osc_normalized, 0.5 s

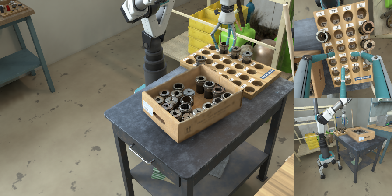R 518 40 939, 1 1 -100, 67 74 1, 63, tips 0 -38 199, 32 19 199, -33 19 200. Base. Camera 1325 -1201 1771, -60 50 -62, 68 73 -8

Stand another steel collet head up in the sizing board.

[0.033, -0.339, 0.005, 0.013, 0.013, -0.557, 0.28, 0.000, 0.000, 0.000, 0.000, 0.000, 0.000, 0.000, 0.000, 0.000, 0.000, 0.000, 0.000]
